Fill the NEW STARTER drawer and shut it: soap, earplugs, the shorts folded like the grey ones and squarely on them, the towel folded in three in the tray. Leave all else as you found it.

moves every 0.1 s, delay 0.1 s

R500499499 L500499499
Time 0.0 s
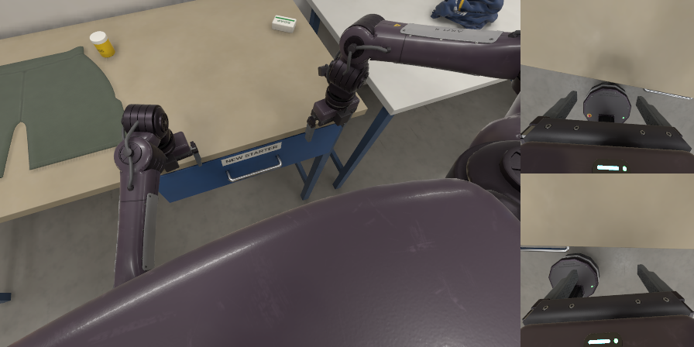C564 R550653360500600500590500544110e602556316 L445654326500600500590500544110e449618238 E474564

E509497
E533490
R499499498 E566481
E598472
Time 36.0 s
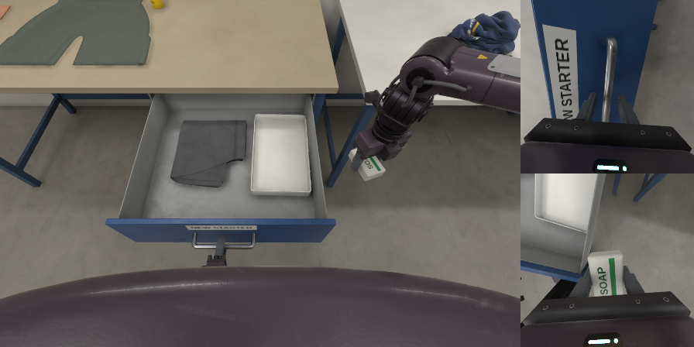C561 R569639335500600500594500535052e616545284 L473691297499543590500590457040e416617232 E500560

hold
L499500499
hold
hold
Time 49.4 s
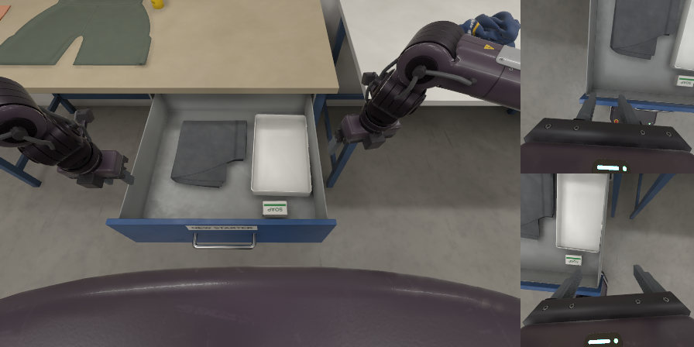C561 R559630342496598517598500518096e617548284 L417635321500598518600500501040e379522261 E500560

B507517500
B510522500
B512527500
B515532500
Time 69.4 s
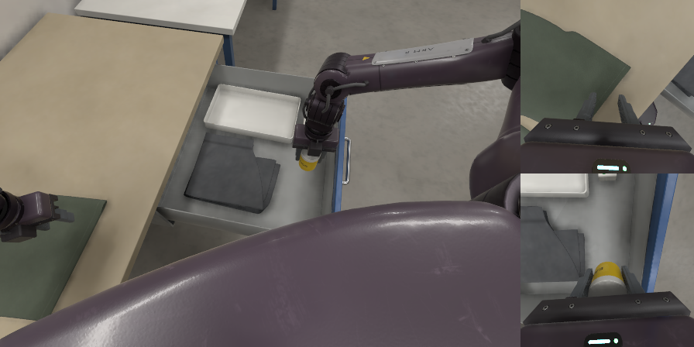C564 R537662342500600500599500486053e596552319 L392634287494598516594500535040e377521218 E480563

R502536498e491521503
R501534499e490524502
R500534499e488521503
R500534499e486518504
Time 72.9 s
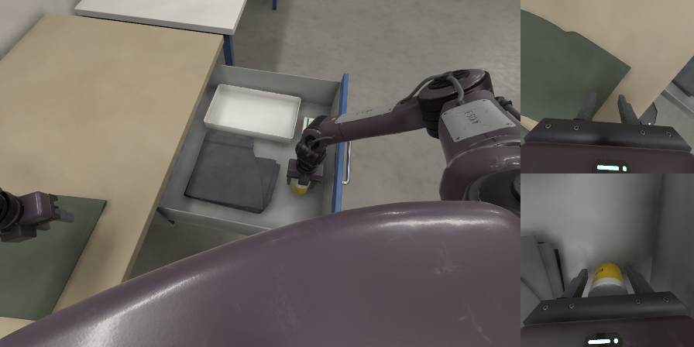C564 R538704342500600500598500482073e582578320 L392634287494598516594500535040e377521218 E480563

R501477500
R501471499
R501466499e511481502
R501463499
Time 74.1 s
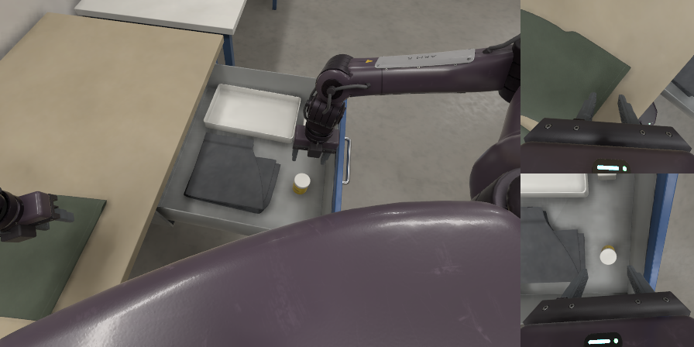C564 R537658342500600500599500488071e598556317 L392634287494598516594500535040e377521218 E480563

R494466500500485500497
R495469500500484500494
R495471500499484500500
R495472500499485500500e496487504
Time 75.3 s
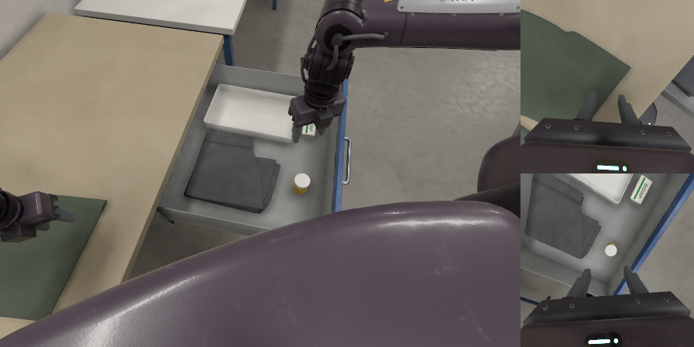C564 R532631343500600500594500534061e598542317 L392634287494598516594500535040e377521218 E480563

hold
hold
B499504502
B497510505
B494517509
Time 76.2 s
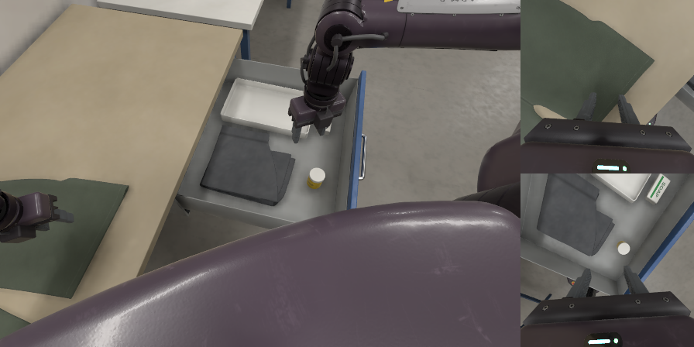C564 R532631343500600500594500534061e600542318 L391633287494598516594500535040e378522219 E480563

B483548525
B482552528
B480555530
B479558531
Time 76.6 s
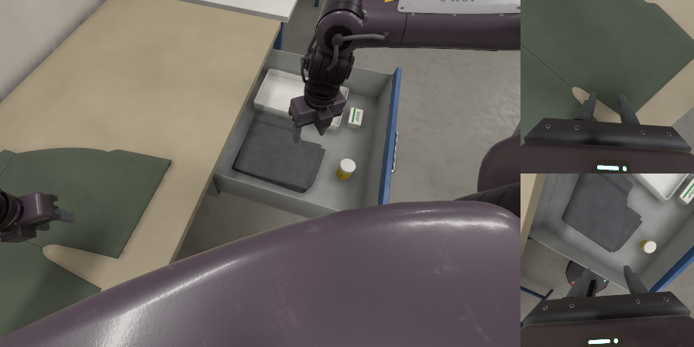C564 R532632343500600500594500534061e602542318 L392634287494598516594500535040e380521221 E480563

B478560532
B477562534
B477563534
B477563534
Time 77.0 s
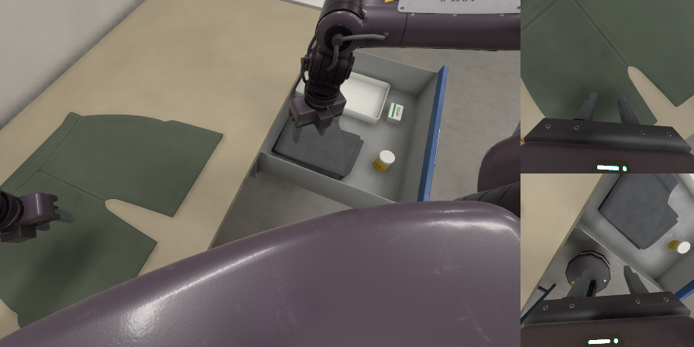C564 R532631343500600500594500534061e603542318 L392634287494598516594500535040e380521222 E480563

B477562533
B478560532
B479558531
B480554529
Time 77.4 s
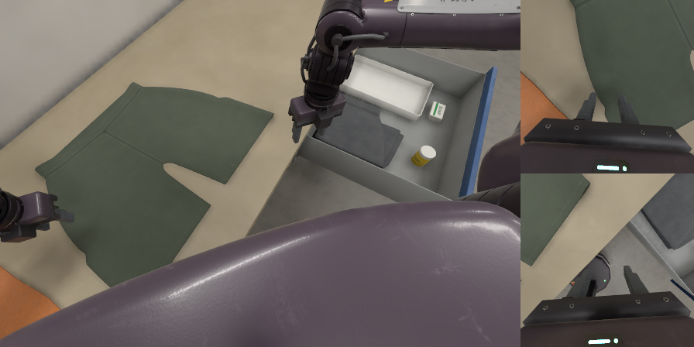C564 R533631343500600500594500534061e603542318 L392634287494598516594500535040e381521222 E480563

B482550527
B484546525
R502500500500500500500 B486541522
R502500500 B488535519
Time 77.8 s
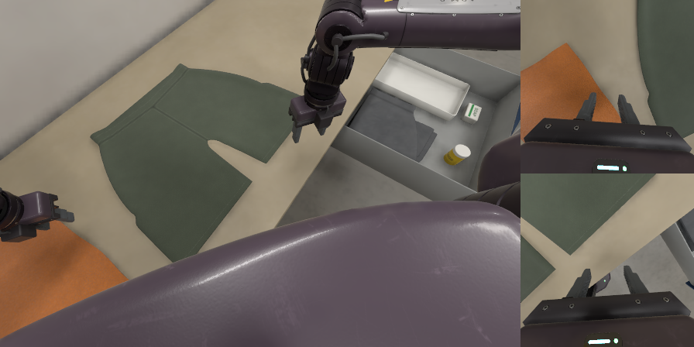C564 R533631343500600500594500534061e602542318 L392634288494598517594500535040e380521221 E480563

B490529515
B492522512
B494515508
B497508504
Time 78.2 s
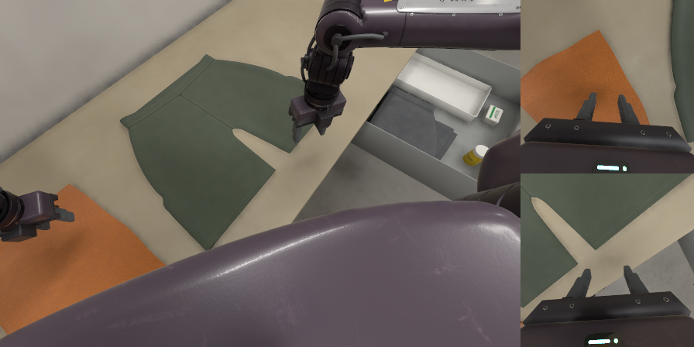C564 R533631343500600500594500534061e600542318 L392634288494598517594500535040e379521220 E480563

hold
L502499500
hold
hold
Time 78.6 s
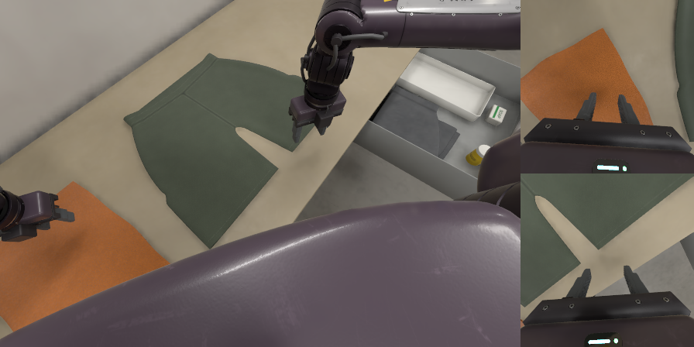C564 R532632343500600500594500534061e598542317 L392634287494598516594500535040e377521218 E480563

hold
hold
hold
hold
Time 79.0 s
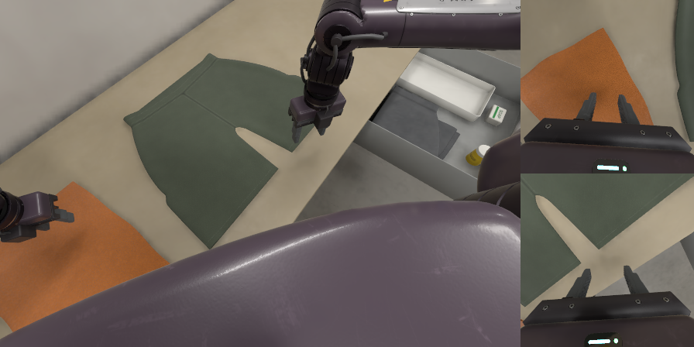C564 R532631343500600500594500534061e598542318 L392634287494598516594500535040e377521218 E480563

hold
hold
E507499
E528496
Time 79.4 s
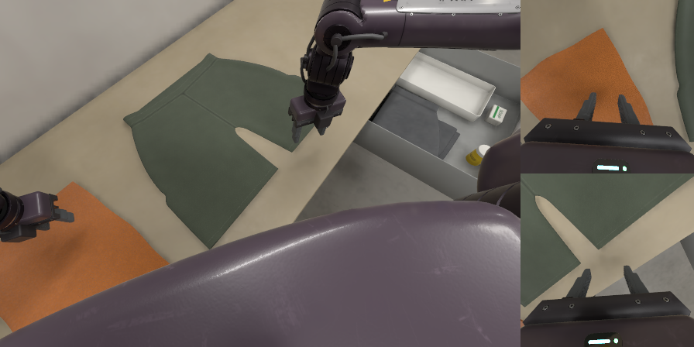C564 R532631343500600500594500534061e598542317 L392634287494598516594500535040e377521218 E480563

E556492
E574489
E570490
E546493
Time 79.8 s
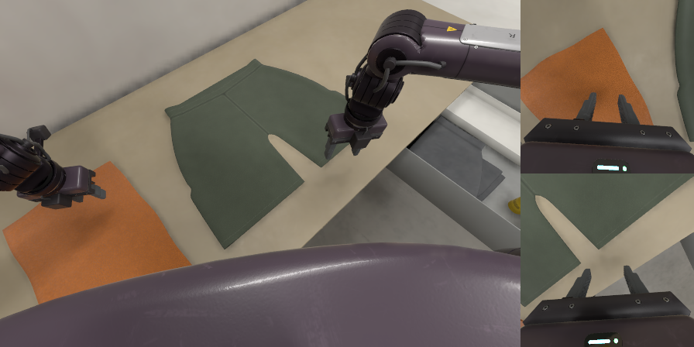C562 R557632332500600500599500511061e615543292 L407634311498598517599500512040e377522247 E493561

hold
hold
hold
hold
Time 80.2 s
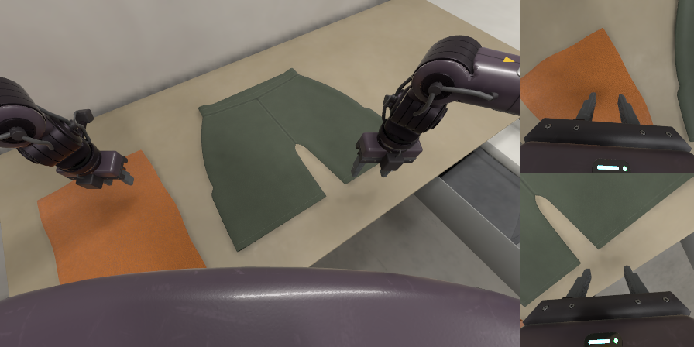C561 R568632325500600500600500499061e621543279 L417634321500598518600500501040e379522261 E500560

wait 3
L499499499
L496498501501498500500
L492497504502496500500
L487496506503495500500
L484496507504494499500
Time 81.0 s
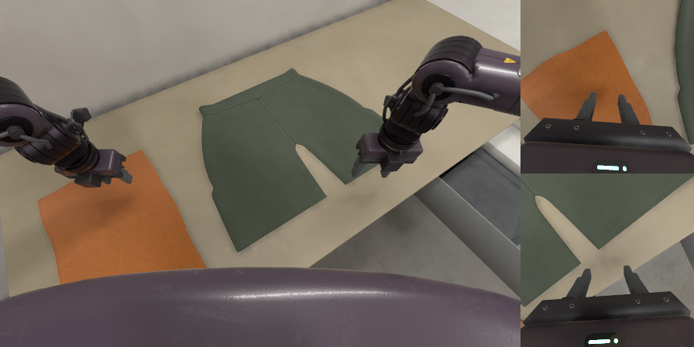C561 R568632325500600500600500499061e621543279 L415634322499598519600500504040e379523259 E500560

L481496508505492499500
L478495509505490499500
L476496510506490499500
L475497511506489498500
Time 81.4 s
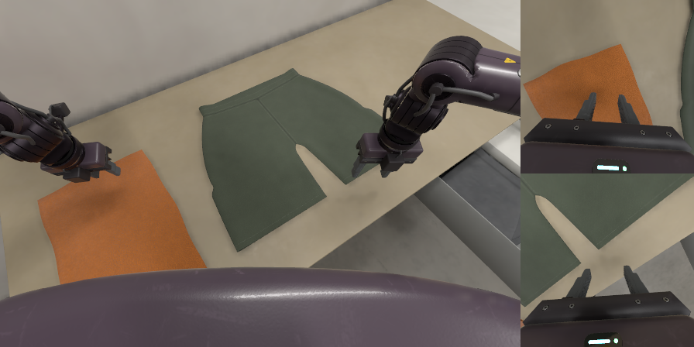C561 R568632325500600500600500499061e621543279 L407632326498597525599498516040e375527253 E500560

L476499510506488497500
L477501509506487497500e493521484
L480504509506488496500e494527486
L484508509506488495500e495532487
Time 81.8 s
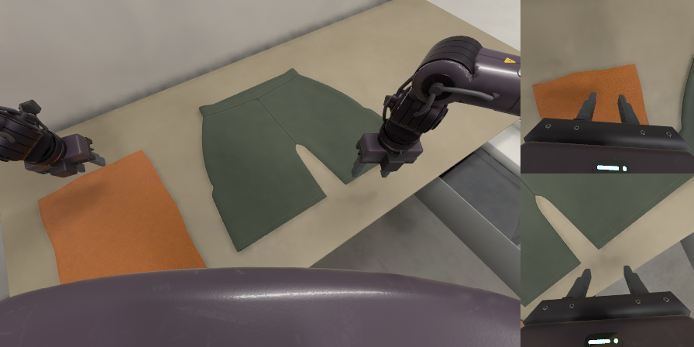C561 R568632325500600500600500499061e621543279 L396632332497594534594491533040e372535245 E500560

L490511510505489495500e497536491
L497513513505490494500e500540496
L504516515504491493500e501542500
L513516519504493493500e504542506
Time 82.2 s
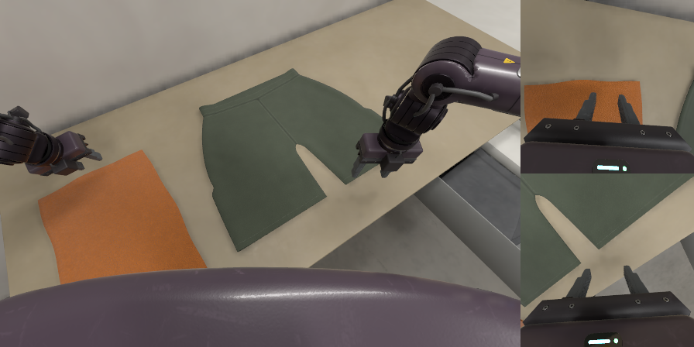C561 R568632325500600500600500499061e621543279 L391637337499591540586480547040e371549242 E500560

L522516523503495493500e508544514
L530517525502497493500e511542520
L538512529503500494500e514536526
L544508532503502496500e517532531
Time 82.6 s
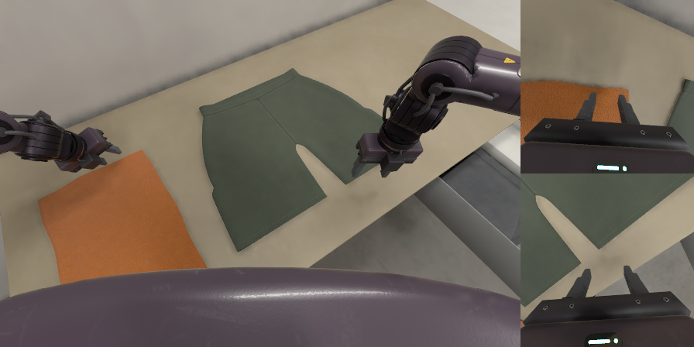C561 R568632325500600500600500499061e621543279 L400645348506589544579469553040e374567247 E500560

L549504534503503497500e520528536
L554499534503505497500e522521539
L556494534503506499500e524515542
L556490534503507501500e526508544
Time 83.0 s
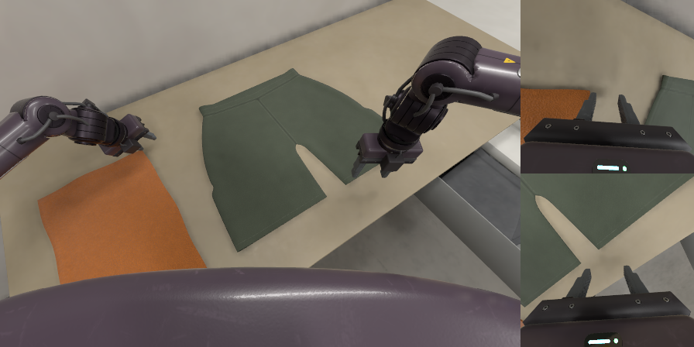C561 R568632325500600500600500499061e621543279 L421648363513587547579462548040e382579261 E500560

L556488532503507503500e528503544
L552488528503507505500e530498542
L548490524502506507500e532494541
L541492522502504509500e533490539
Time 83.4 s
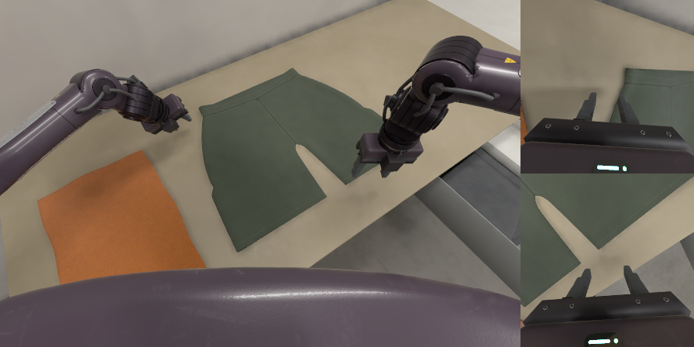C561 R568632325500600500600500499061e621543278 L445644377515586549586464537040e393580280 E500560

L533494520503502511500e533487536
L524496517503501512500e532485531
L515497515503499512500e530485526
L508496513503498512500e529486522
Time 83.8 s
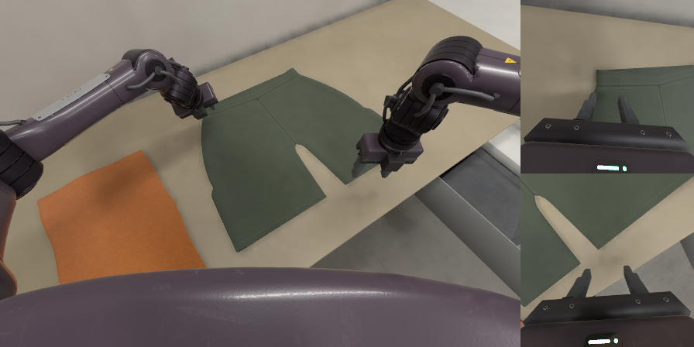C561 R568632325500600500600500499061e620543278 L460642387503586552592478532040e407575295 E500560

L503495512504498512500e526487518
L500493511504498511500e522488514
L498492510504498509500e519490511
L498492509504498507500e516491509
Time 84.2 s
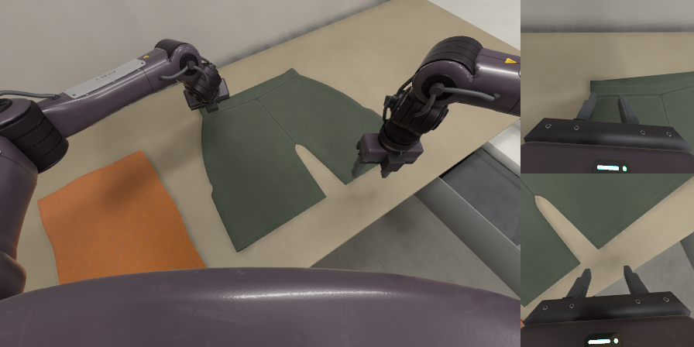C561 R568632325500600500600500499061e620543278 L463640393486582556594493534040e417569303 E500560

L498494506504498506500e514493507
L498495504503499504500
L498496502
hold
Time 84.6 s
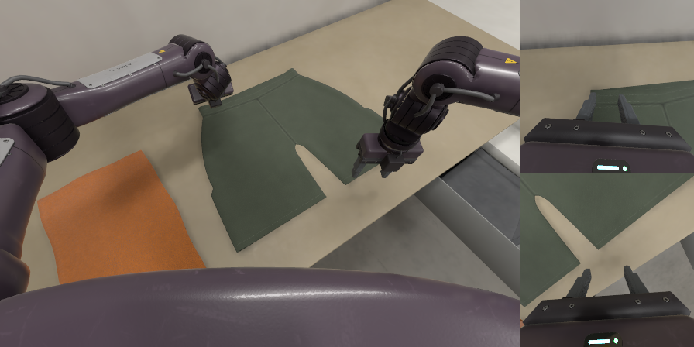C561 R568632325500600500600500499061e620543278 L462637397477577560593500536040e421566305 E500560

L499499498500500500500
hold
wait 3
L499500498
L498500498
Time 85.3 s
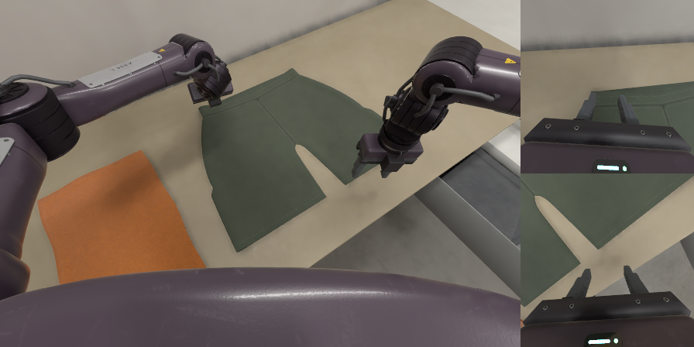C561 R568632325500600500600500499061e620543278 L462637397477577560593500536040e422565305 E500560

hold
hold
hold
R496499497500497500500
R491500496500494499500e495495508 L499500499
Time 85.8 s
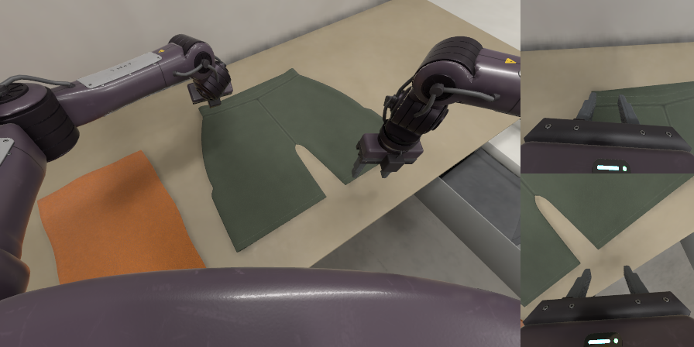C561 R568632325500600500600500499061e620543278 L462637397477577560593500536040e421566305 E500560

R487501494500491499500e490490512 L499501499
R483501493500488499500e488489514 L498502499
R480501492499486499500e487495516 L498501500
R479502491499485498497e487498517 L498501500
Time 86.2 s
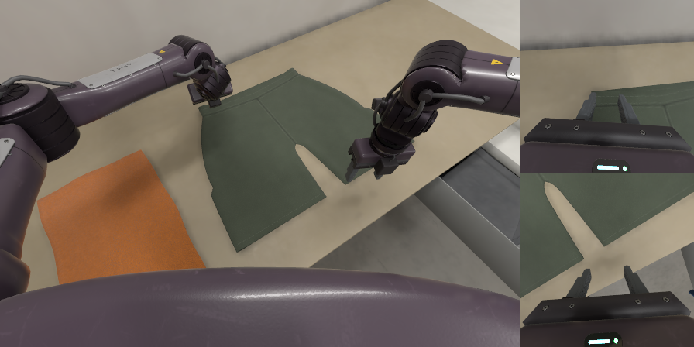C561 R563633323501600500599499513061e617539282 L461638397477577560593500536040e421566305 E500560

R479503490499484498500e484498518 L499502499
R478502490499484499500e484497517 L499501499
R478502491500485499500 L499501500
R479502491500484499500 L499502500500500500503
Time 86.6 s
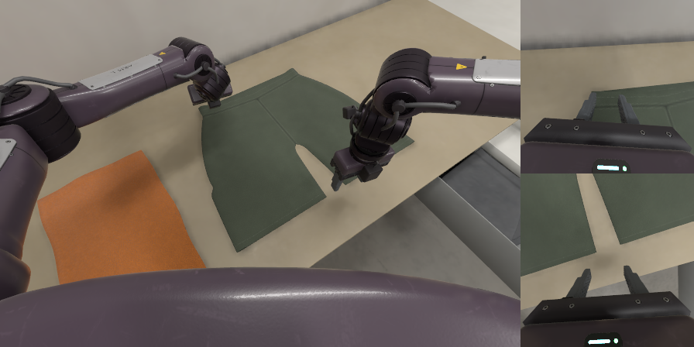C561 R553634319504600499593497536059e611538288 L461639397477577560593500537040e422566305 E500560

R478502491499484499500 L499502499
R478502491499485499500e478494517 L499501499
R479502491499484498500e476493517 L499501499
R479502491500484498500e476497516 L499501499
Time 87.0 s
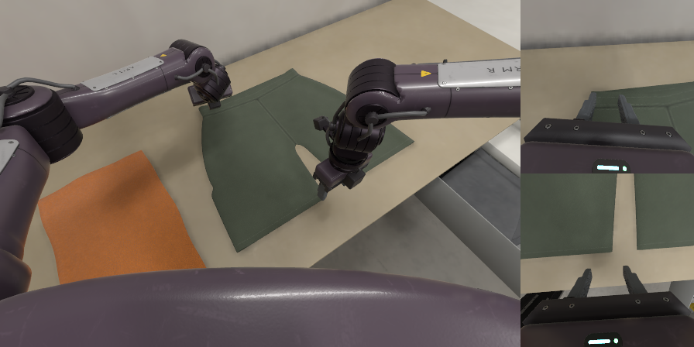C561 R544636315506600499582496558058e604537295 L461640398477577560593500537040e422567305 E500560

R478502491500485499497 L499502499
R478502491499484499500 L499502500
R479503491499484499500 L500502500
R479502491499485499500 L500501499
